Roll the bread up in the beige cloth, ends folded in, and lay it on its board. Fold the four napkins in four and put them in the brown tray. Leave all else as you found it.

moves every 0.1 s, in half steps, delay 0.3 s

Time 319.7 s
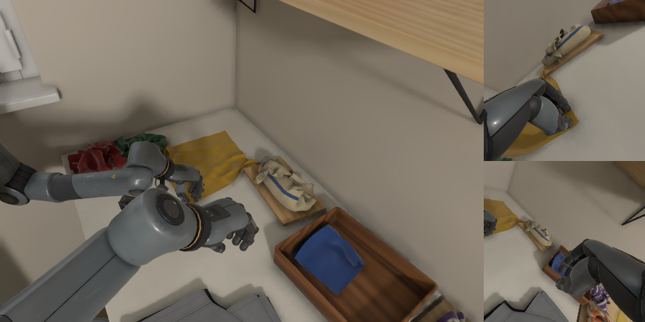C540 R496622342512599512570483569011t517533623i525560625m506560624r486561621e440554239 L467679422502600501418502443011t517467624i525440625m506440625r486439621e359651406

L493504455498502501500
L495504454
L495504454500502500500
L493504455
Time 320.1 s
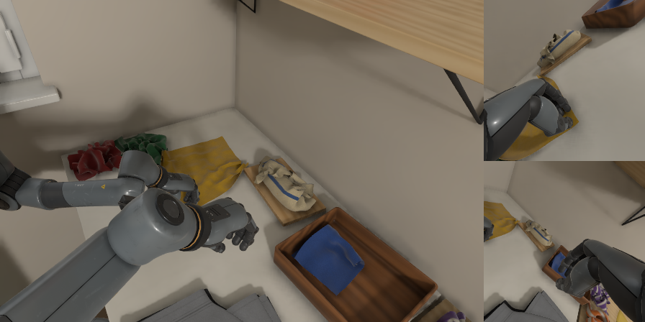C540 R496622342512599512570483569011t517533623i525560625m506560624r486561621e440554239 L465679413502600501417503445011t517467623i525440625m506440625r486439621e356652402

L495504454498502501500
L496504455
L497504457501502502500t500501501
L496504455
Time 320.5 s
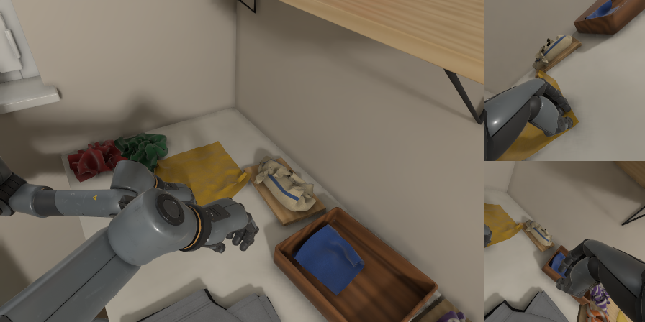C540 R496622342512599512570483569011t517533623i525560625m506560624r486561621e440554239 L464679403502600501416503446011t517467623i525440625m506440625r486439621e355652398

L495506454500502500500
L495506454
L495506454498502501500
L496504455t501503501
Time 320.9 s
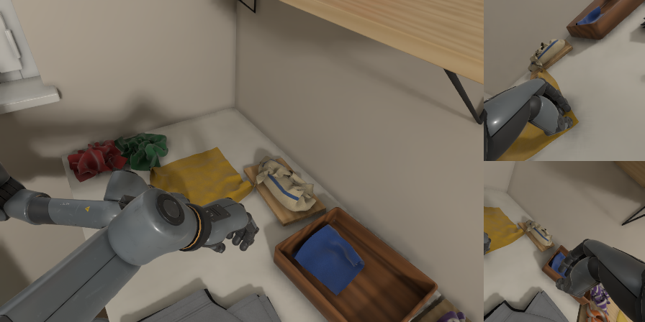C540 R496622342512599512570483569011t517533623i525560625m506560624r486561621e440554239 L463679394502600501415502447010t516466624i525440625m506440625r486439621e355652394

L496504455500502500500
L496506455t501503501
L494506459500502500500
L497504472
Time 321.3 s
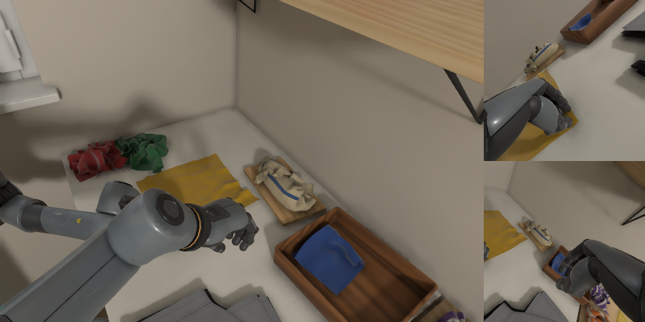C540 R496622342512599512570483569011t517533623i525560625m506560624r486561621e440554239 L463679384502600501415502448010t517466624i525440625m506440625r486439621e355652390

hold
Lt500503500
hold
hold
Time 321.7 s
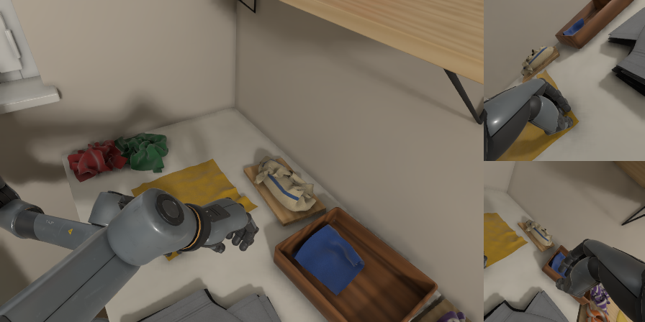C540 R496622342512599512570483569011t517533623i525560625m506560624r486561621e440554239 L462679377502600501414502449010t517467624i525440625m506440625r486439621e355652387

hold
R497516522t500497500i500503500m500503500r500503500 L498482507e506502518
R492532546497502502500e545498539 L498462514t501504500i500498500m500498500r500498500e515502536
R492538556496504505500t500495500i500505500m500505500r500505500e553498550 L499460528t500501500e517500545
R491536557498504504500t500497500i500503500m500503500r500503500 L497472542i500497500m500498500r500498500e510498553
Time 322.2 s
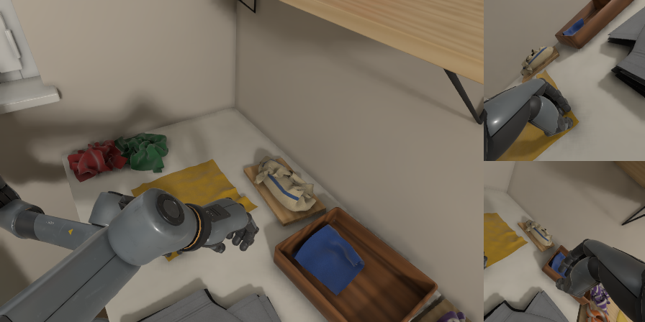C540 R496622343512599512570483569011t517533623i525561625m506560624r486561621e440554239 L462679377502600501414502449012t517468624i525440625m506440625r486439621e355652387

R488536554497506502500t500495500i501505500m500506500r500505500 L494480552t500501500i500497500m500497500r500497500e508496567
R489536551497504502500t500498500i500502500m500502500r500502500 L494484558501498502500t500501500e506492574
R490536553498504504500t500494500i501506500m500506500r499506500 L495486562t500503500i500496500m500496500r500496500e497492558
R490538553498504504500t500497500i500502500m500502500r500503500 L495488562t500501500i500498500m500498500r500499500e490494536
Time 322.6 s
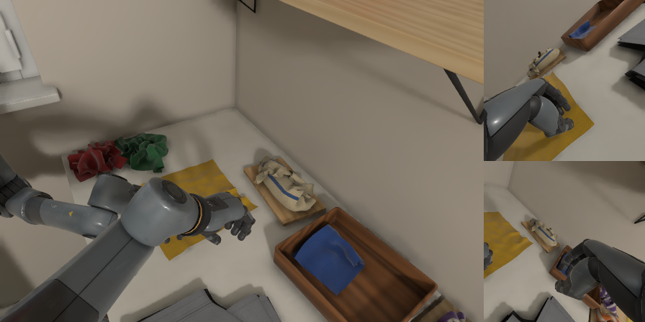C540 R494631355509599509573487567021t517528623i525565625m506565624r486566621e450554249 L461671384502600501414502449016t517470624i525438625m506438625r486437621e358652397

R490538553497504502500t500494500i501506500m500506500r499506500 L495490562500498500500t500505500i500495500m500496500r500496500e487496525
R489538551497504502500t500498500i500502500m500502500r500502500 L495490562t500502500i500499500m500499500r500499500
R488538550t500495500i500505500m500505500r500504500 L493490563t500505500i500495500m500495500r500495500
R488538550500502503500t500497500i500502500m500502500r500502500 L493490563t500501500i500499500m500498500r500498500
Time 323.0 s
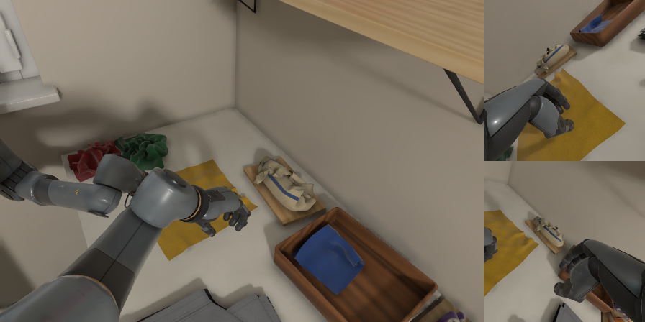C540 R492639366507600506575491565030t517523623i526570625m506570624r485571621e460558261 L460668398501600501415502448022t517472624i525434625m506434625r486434621e357651409

R488540550498502504500t500495500i500504500m500504500r500504500 L495492562500498500500t500506500i501495500m500494500r499494500
R488540550497504502500t500498500i500502500m500502500r500502500 L495496562t500502500i500499500m500499500r500499500
R489540548t500496500i500503500m500503500r500503500 L495502562500498500500t500506500i501494500m500495500r500495500
R489538548498502501500t500498500e511528557 L493504563t500501500i500499500m500499500r500499500
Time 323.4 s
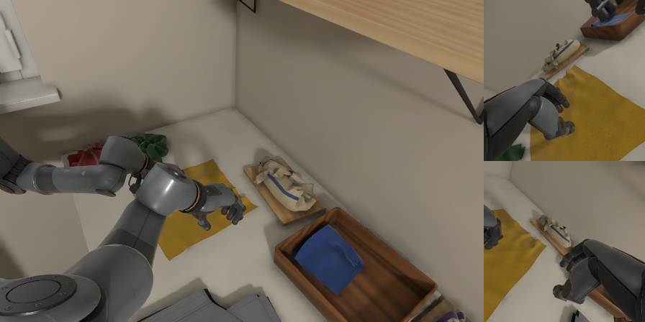C540 R489647377505600505577493564039t516519623i526575625m506575624r485575621e466563274 L459666411501600501415502447029t517476624i526430625m506430625r485430621e354650414

R488540550500502503500t500497500i500503500m500503500r500503500e508526560 L495508562500498500500t500506500i501494500m500494500r499494500
R488538550500504503500e505528559 L495510562t500501500i500499500m500499500r500499500
R489540548t500497500i500503500m500503500r500503500e502530556 L495510562501498502500t500506500i501494500m500494500r499494500
R488540547498502501500 L495510562t500501500i500499500m500499500r500499500
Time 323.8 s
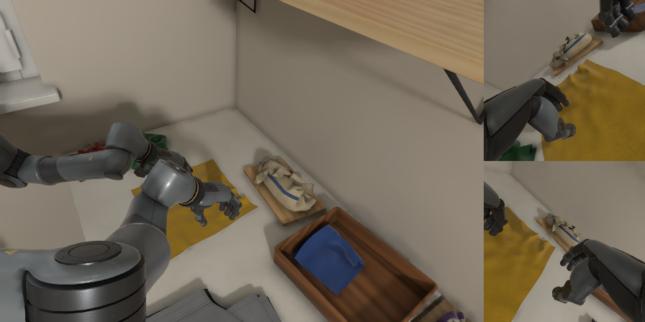C540 R487656388503600502578496562046t516515623i526578625m506578624r485578621e470570286 L457667425501600501416502446038t517480624i526426625m506426625r485426621e352649418

R489544541498502501500t500497500i500503500m500503500r500503500 L495516556500498500500t500507500i501494500m500494500r499494500
R492546536498502501500 L496522548
R495552524 L497534535500498500500
R495552514 L499540521
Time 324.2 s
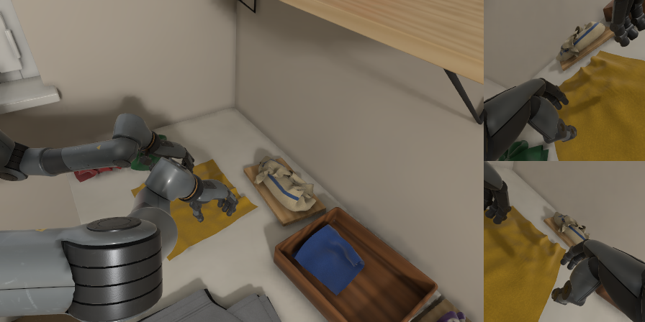C540 R484665398502600501580498561052t516513623i527581625m506581624r484581621e470576299 L456669439500600501416501445046t517484624i526422625m506421625r485421621e349646423

R496534505 L499528508
R500512500
hold
hold
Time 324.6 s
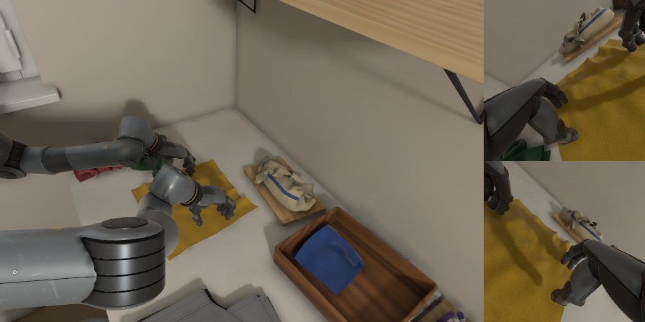C540 R483676403501600500580499560055t516511623i527582625m506583624r484583621e469585307 L456677446500600501417500444056t517489624i527417625m506417625r484417621e347646424

hold
R499508498501502502500 L499508498
R495518496 L499516498
R495518496 L499516498499500498500
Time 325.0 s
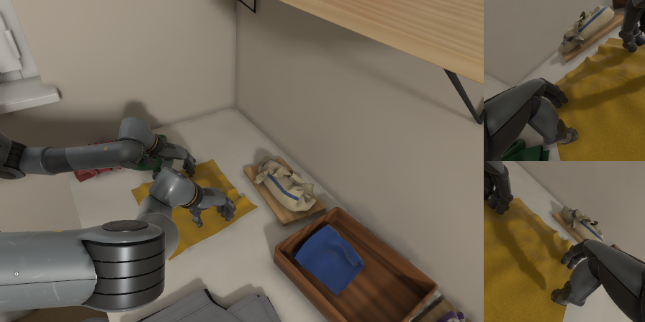C540 R483677403501600501580499560055t516511623i527582625m506583624r484583621e468586307 L456677445500600501417501444056t517490624i527417625m506417625r484417621e347646424

R499512498 L500510500
R502508499 L498510501
R502508499t501500500
hold
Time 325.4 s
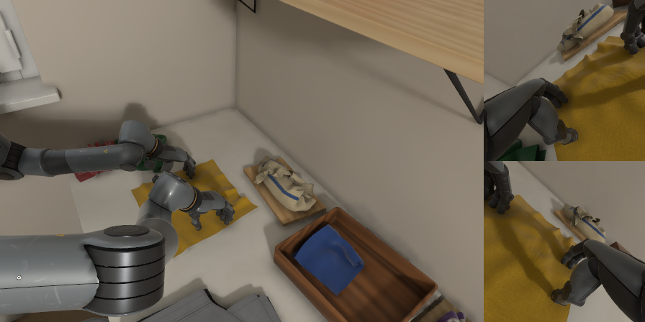C540 R482680402500600501581499559055t516511623i527582625m506583624r484583621e468588307 L456679445501600500417501444056t516490624i527417625m506417625r484417621e346646423

R500510500 L500508500
Rt500499500
R500508500t500502500i500498500m500498500r500498500 Lt500498500i500502500m500502500r500502500
Rt501506500i500497500m500499500r501494500 Lt501494500r501506500
Rt501512500i500494500m500497500 L500510500t501489499i500505499m500503499
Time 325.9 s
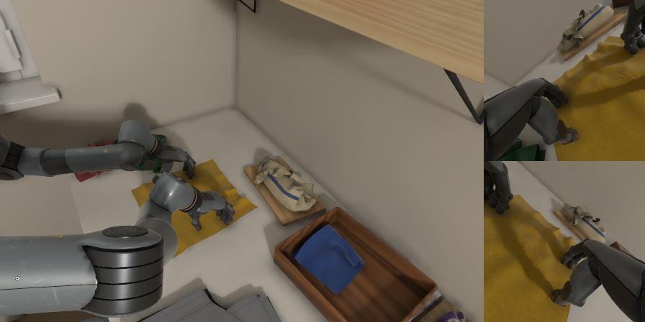C540 R482680402500600501581499559056t516511623i527582625m506583624r484583621e468589307 L455679445501600500417501444056t517489624i527417625m506417625r484417621e346646423

Rt501518498i499491499m500496499 L500510500502500499500t501483498i499507499m500504499
Rt501517498i499492499m500495499r500497500 L501508502t501483498i499508499m500505499r500503500
R503510500500500497500t501514498i499492499m500494500r500495500 Lt501486498i499507500m500505500r500504500
Rt501509499i500494499m500494500r501494500 Lt501490499i500507500m500506500r500505500
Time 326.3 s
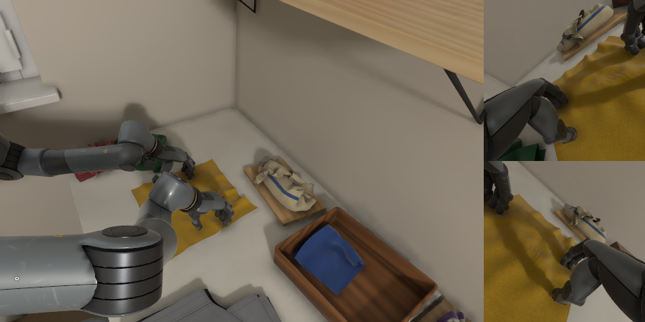C540 R482680402500600501580499559042t517519623i526576624m506580624r485577621e468589307 L455679445501600501417501444044t517482623i526423624m506420624r485423621e346646423

Rt501506499i500494499m500494500r501494500 Lt501493499i500506500m500506500r501506500
Rt500505500i500495500m500494500r500495500 L498508501t500494499i500506499m500506500r501506500
R499508498t500502500r500496500 Lt500497500m500505500r501506500
R499510498t500503500i500497500m500496500r500496500 L497508500i500503500
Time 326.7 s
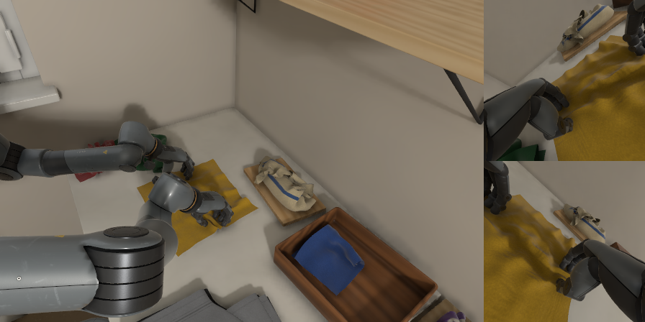C540 R482680403501600501580498559022t518532621i526568623m506574624r485572621e468589307 L456679445502600501417502444024t518468621i526430624m506426624r485427621e346646423

Ri500497500m500497500r500496500 L499508498500500500500i500502500m500503500r500503500
R499510498500500500500t500502500i500497500m500497500r500496500 L500510500t500499500i500503500m500503500r500503500
Rt500504499i500496499m500497500 Lt500496499i500504500m500503500r500503500
Rt500505499i500496499m500497500r500497500 Lt500495499m500503500
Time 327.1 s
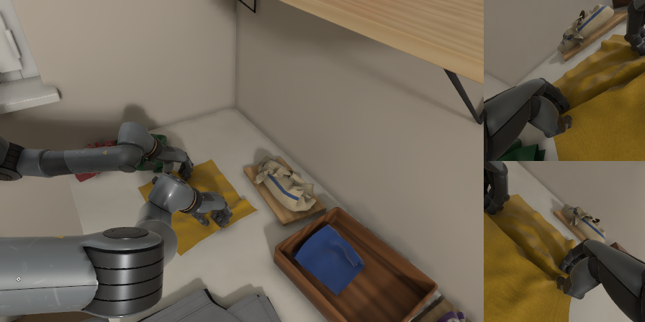C540 R482680403502600502580498559012t518537621i525564623m506567623r486566621e468589307 L455680445503600501417503444014t518464621i525435623m506432623r486434621e345646422

Rt500505499i500496499m500497500 Lt500494499i500504500m500503500r500502500
Rr500498500 L498510501501500502500t500495499i500504499m500503500r500502500
R499510498500500500500t500503499i500498500m500498500r500498500 L497510500t500496499i500504499m500503500r500503500
Rt500503499i500497500r500498500 Lt500496499i500503499m500503500r500503500
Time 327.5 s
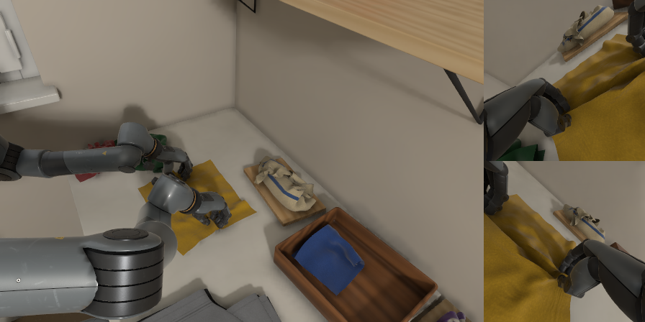C540 R482680403502600502580497559005t518540620i525560622m506564623r486563621e468590307 L456680445503600501417504444007t518460620i525439623m506436623r486437621e345646422

Rm500498500r500498500 Li500503500
Rt500504499 Lm500502500r500502500
Rr500499500 L500510500500500500500t500497499i500503500m500502500r500502500
R499510498500500500500i500497499m500498500r500499500 Lt500496499r500502500
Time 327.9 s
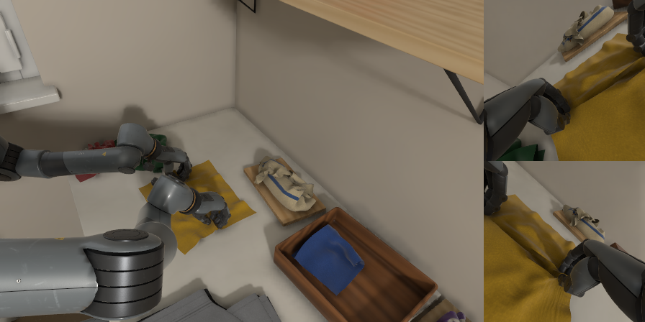C540 R482680403503600503580496559002t518541620i525558622m506562623r486560621e468590307 L456680445503600502417504444000t518456620i525442622m506440623r486440621e345646422

Rt501505499 Lm500502500
Rr500499500 Li500503499r500502500
Ri500496500m500498500r500499500 Lt501496499m500502500
Lm500502500
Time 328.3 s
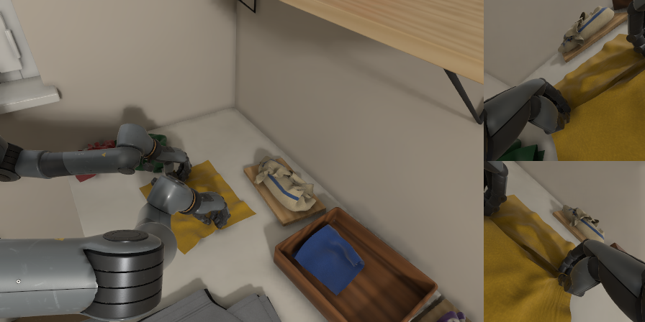C540 R482680403504600503580495559001t518542620i525558623m506561623r486559621e468590306 L456680445505600503417505444000t518455620i524444623m506441623r486442621e345646422

Ri500495499m500497500r500499500 Lr500501500
Rt501506498r500498500 Lt500496498i500503499
Lr500501500
Rt501507498i500495499
hold
Rm500497500
Rt501510497i499493498m500496499r500499500 Lt501496499
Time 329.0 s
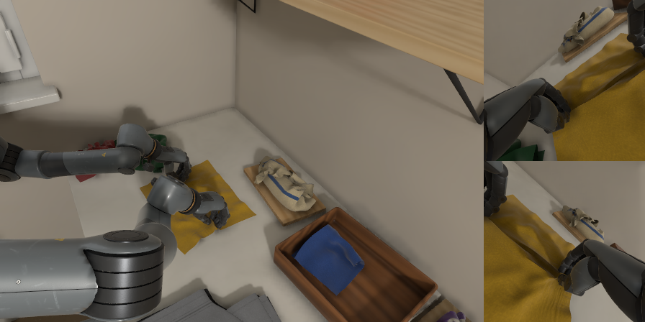C540 R482680403504600503580495559001t518541621i524558624m506560624r487556621e468590306 L456680445504600503417505444000t518455620i524444622m506443623r487445621e345646422

R499508498t501512495i499492497m500495498 L498502501496498505500t500498500i500502500
R499502498t501513495i499491497r500498500 L498494501494498509500t500499500
R499498498m500495498 L501488502496500508500t500503501i500499501m500499501r500497500
R499492498 L501482502t500508502i500496501m500497501r500495500
R499486498 L500482500t500517503i501489501m500490501r499489500
R500484500t502513495 L500484500t499510502i500495501m500496501r500495500
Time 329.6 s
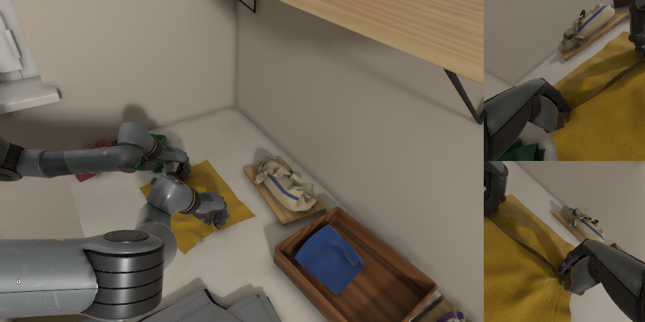C540 R482680403503600503580496559000t517542621i524557624m506559624r487555621e468590306 L455679445501600501418501443000t517455620i524444623m506443623r487445621e346646422

R500488500i499490497 L500490500t499511502i501493501m500493501r499493500
R500490500 L500494500t500504500i500498500m500498500r500498500
Ri499490496m500494498r500499500 Lt500508500i501493500m500493500r499493500
R500496500t502514494i499490496 Lt500512500i501489500m500489500r499490500
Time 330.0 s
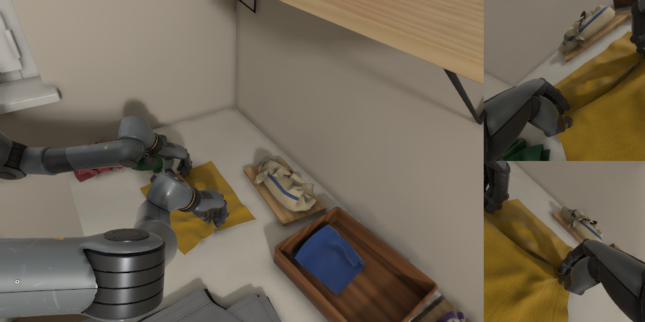C540 R482677402503600503580496559000t517542621i524557624m506559624r487554621e468588305 L455676445500600500417500444015t517468623i525436624m506436624r486436621e348646423

Lt500514500i501487500m500487500r499489500
Lr499490500
hold
Lr500497500
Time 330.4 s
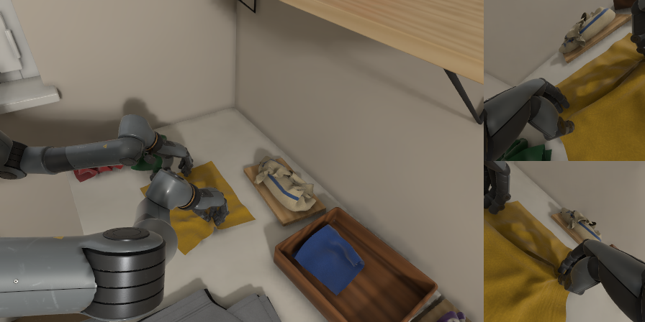C540 R482676402503600503580496559000t517542621i524557624m506559624r487554621e468587305 L455675445500600500417500444031t517477624i526429625m506429625r485429621e348646424

L500502500
L505516504
L512530506499502498500
L509524506
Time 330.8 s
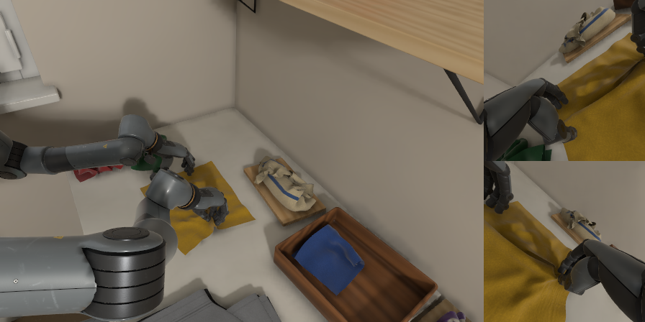C540 R482676402503600503580496559000t517542621i524557624m506559624r487554621e468587305 L455675445500600500417500444050t517486623i527420625m506420625r484420621e348646424

L503514500500500500500
R500500500 L499510498
hold
hold
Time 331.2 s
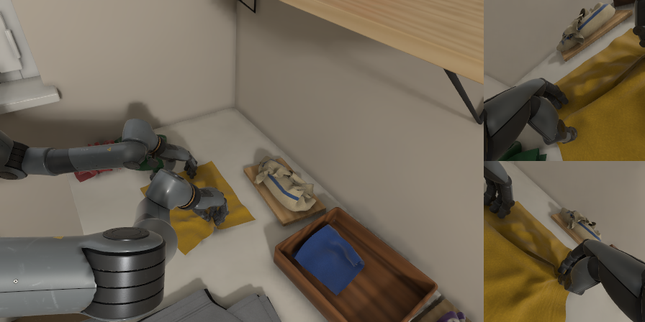C540 R482676402503600503580496559000t517542621i524557624m506559624r487554621e468587305 L457679446500600500417500445050t517487623i527420625m506421624r484420621e348646423

hold
L498508501m500499500
Lt501497500i500502500m500501500r500502500
Lt501493500i500503500r501506500
Lt501487499i500506500m500503500
Lt501483498i499509499m500504500
L497510500500500500500t501485498i499509499m500505500r500503500
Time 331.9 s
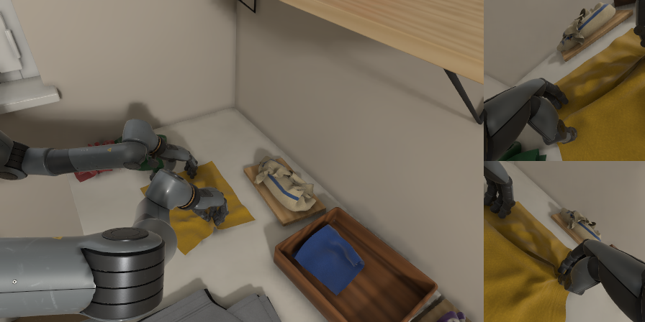C540 R482676402503600503580496559000t517542621i524557624m506559624r487554621e468587305 L457679446500600500417500444050t516487623i527420625m506421624r484420621e349646423

Lt501489498i499508499m500506499r500505500
Lt500493498i499507499m500506499r501506500
Lt500495499i500506499m500505500r501506500
Lt500496499m500504500r500505500
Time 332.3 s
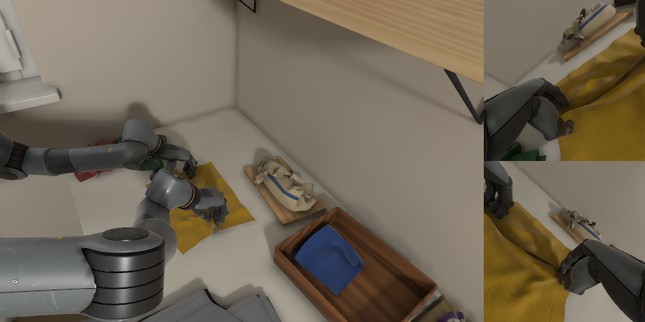C540 R482676402503600503580496559000t517542621i524557624m506559624r487554621e468587305 L457679446501600500417501444028t518471622i526428624m506425624r485426621e348646423

Lt500496500i500504500m500504500
L499508498500500500500r500503500
Lt500497500i500504500m500503501r500503500
L497508500t500496499i500504500m500503500r500503500
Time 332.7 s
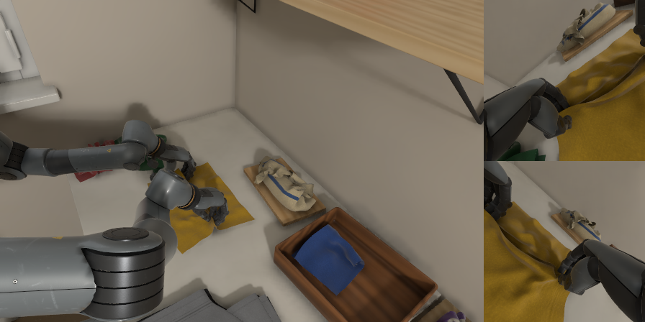C540 R482676402503600503580496559000t517542621i524557624m506559624r487554621e468587305 L457680446501600500417501444014t518464620i525436623m506432623r486433621e348646423

Lm500503500r500503500
L497510500501500502500t500496499i500503500m500503500r500503500
Li500502500r500503500
Li500502500m500502501
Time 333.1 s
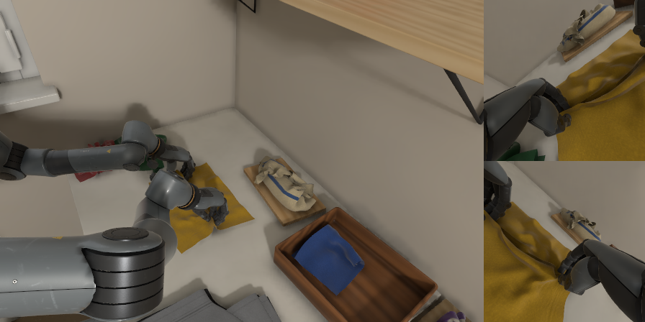C540 R482676402503600503580496559000t517542621i524557624m506559624r487554621e468587305 L457680446502600500417502444005t518460620i525440623m506436623r486437621e348646423

Lt500497499m500502500r500502500
Lt500496499i500503499m500502500r500502500
Lm500502500
L496510501500500500500i500503499
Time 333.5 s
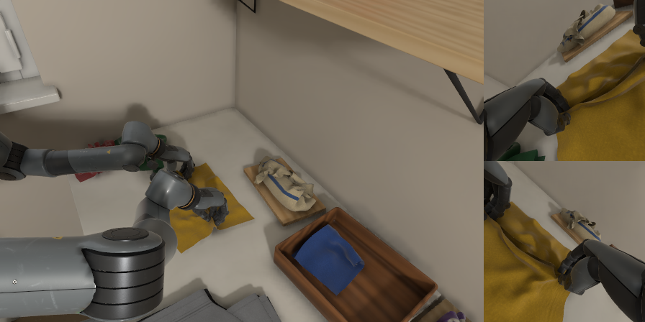C540 R482676402503600503580496559000t517542621i524557624m506559624r487554621e468587305 L458680446502600501417503444001t518458620i525442623m506439623r486440621e348646423

Lt501495499i500504500r500501500
Lm500502500
L497510500i500504499r500501500
Lt501494498i500505499m500503500r500502500
Lt501493498
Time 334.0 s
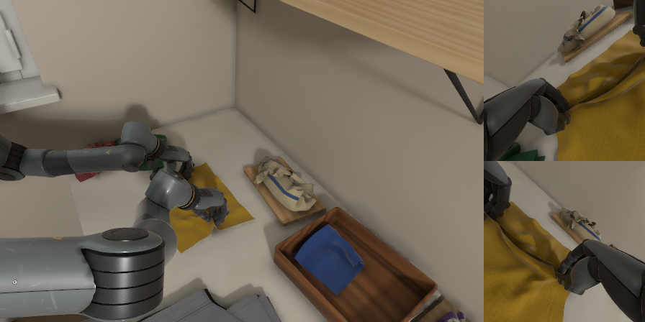C540 R482676402503600503580496559000t517542621i524557624m506559624r487554621e468587305 L457680446503600502417504445000t518458621i524442623m506440623r486442621e347646423

hold
Li500505498m500503499r500501500
Lt501492497i500506498m500504499r500501500
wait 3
R501482502 L497492500t501488495i499508497m500504498
R501466502 L497474500t501487495i499509497m500505498
R501458502 L498458501
R500458500e504468499 L500454500r500501500
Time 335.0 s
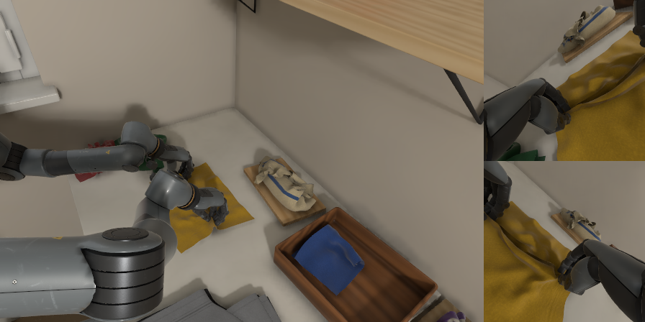C540 R482676402503600503580496559000t517542621i524557624m506559624r487554621e468587305 L457679446503600501417503445000t518458621i524443624m506441624r487445621e347646423

R502456499 L501452502t502487495
R502458499 L501454502
R503460500 L503456500
R504460499 L504456502i499510496m500506498
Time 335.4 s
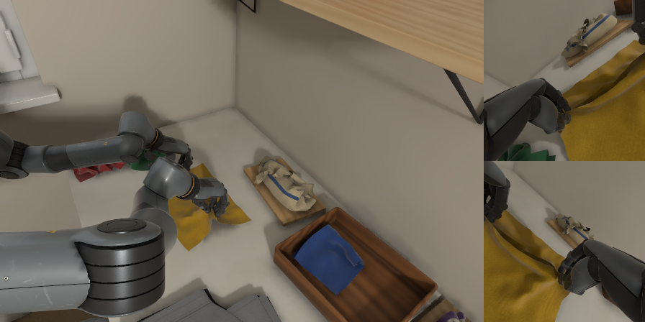C540 R483666403503600503580496559000t517542621i524557624m506559624r487554621e469582304 L457671446503600501417503444000t517458621i524443624m506441624r487446621e349646424

R506460498500502500500 L506456501
R510460497e501470492 L506458498
R514462495498502501500e499470496 L510458497t502486495
R515464493498502501500e500474490 L515460496501502502500r500501500
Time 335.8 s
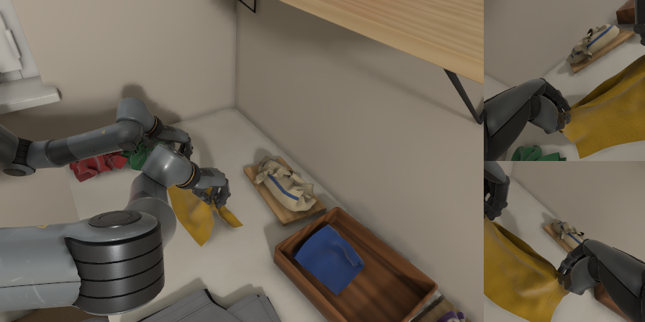C540 R483658402503600503581496559000t517542621i524557624m506559624r487554621e470576302 L458661447502600501417503444000t517458621i524443624m506442624r487446621e352645426

R518466494500504500500e500478487 L519460495
R521466491500504500500e498476491 L522462493t502486494
R524470492500504500500e498482491 L524466492i499511496
R527474492500504500500 L527470492500502500500
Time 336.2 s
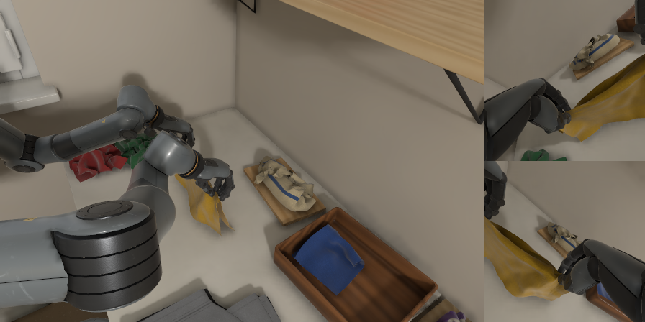C540 R487649401503600502582497558000t517542621i524557624m506559624r487554621e470571300 L460652446502600502417502445000t518458622i524443624m506441625r487447621e357644428

R531476491499504498500 L531474491
R533482490500504497500 L534480489502502499500
R534484489502504499500 L539482488
R534488489502504499500 L537486489500502497500
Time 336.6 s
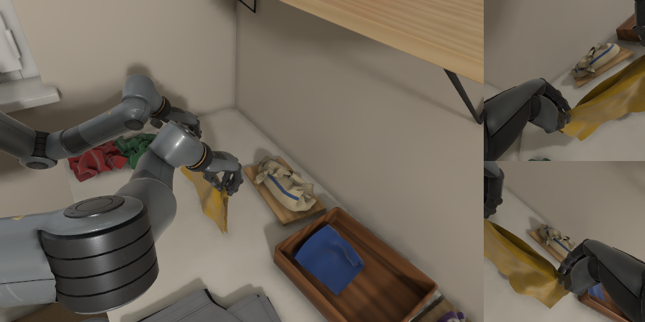C540 R492643400503600502583496555000t517542621i524557624m506559624r487554621e470567298 L466645445502600502416502446000t518458622i524443624m506441625r487447621e365642430

R522492493 L524492495
hold
hold
hold
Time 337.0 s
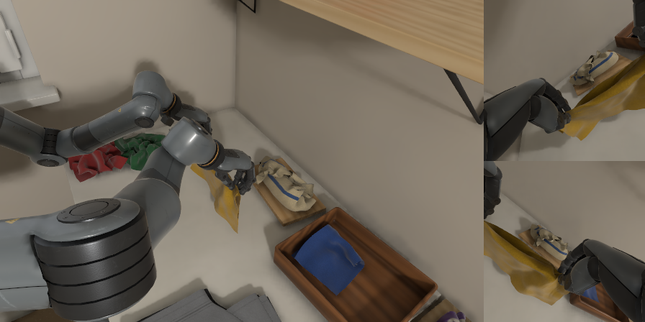C540 R499640397504600503585495553000t517542621i524557624m506559624r487554621e470565296 L474642442503600502415504447000t518458622i524443624m506441625r487447621e374640430

hold
hold
hold
hold
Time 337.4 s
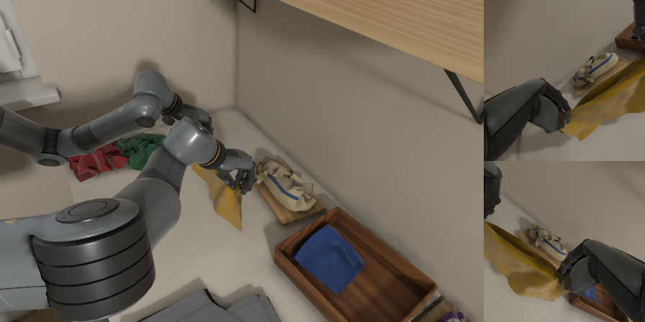C540 R500640397504600503585495553000t517542621i524557624m506559624r487554621e470565295 L474641442503600502415504447000t518458622i524443624m506441625r487447621e374639430

hold
hold
hold
hold
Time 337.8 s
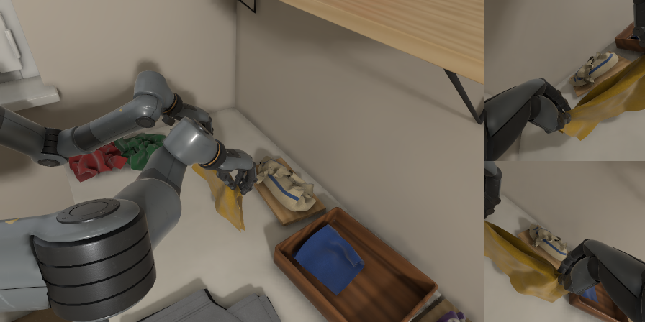C540 R500640397504600503585495553000t517542621i524557624m506559624r487554621e470565295 L474641442503600502415504447000t518458622i524443624m506441624r487447621e374639430

hold
hold
hold
hold
